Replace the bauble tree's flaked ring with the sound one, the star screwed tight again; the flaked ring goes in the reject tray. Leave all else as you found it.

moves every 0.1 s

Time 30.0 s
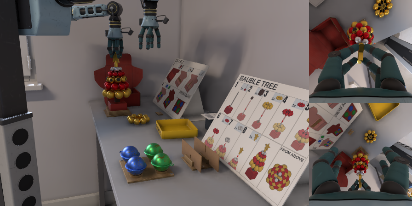C515 R496515572500600500457500410100t519442631i519558631m481558631r481442631e509459496 L453528593500600500493500400007t519513630i519490630m481486630r481510630e376477597

L498499499500426500500t500473484i500538470m500538473r500465473
L498499499500426500500t499474485i500536472m500536475r500465474
L498499499501425500500t499475486i500536473m500535476r500466475
L498499499501425500500
L498498499501425500500
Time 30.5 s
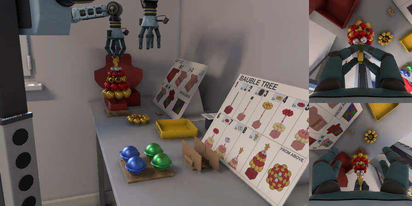C515 R496515572500600500457500410100t519442631i519558631m481558631r481442631e509459496 L453528593499600500585501447005t518512630i519491630m481488630r481509629e377480596

L498498499500426500500e502510496
L498499499500426500500
L498499499500431500500t500487494i500520489m500519490r500481490
L499499499501439500500t501500500i500499500m500499500r500499500
L498499499500455500500t500502500i500498500m500498500r500502500
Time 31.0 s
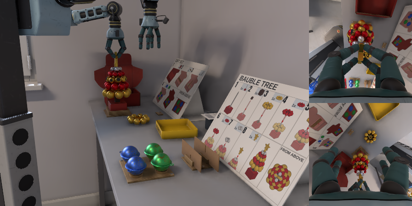C515 R496515572500600500457500410100t519442631i519558631m481558631r481442631e509459496 L453528593500600500589500546007t519513630i519490630m481487630r481510630e377484595

L498499499500474500500t500504500i500496500m500497500r500504500
L498499499500489500500
hold
hold
hold
L498497500
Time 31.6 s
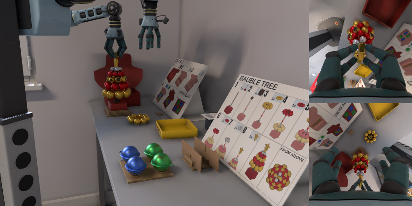C515 R496515572500600500457500410100t519442631i519558631m481558631r481442631e509459496 L453528593500600500576500565015t519517630i519486630m481484630r481514630e377485595

L498494500500502500500
L498489500500510500500
L499486500500521500500t500499500i500497500r500502500
L499488499500540500500t500500501i500496501m500499501r500503501
L498492499500557500500t500501501i500496501m500498501r500504501
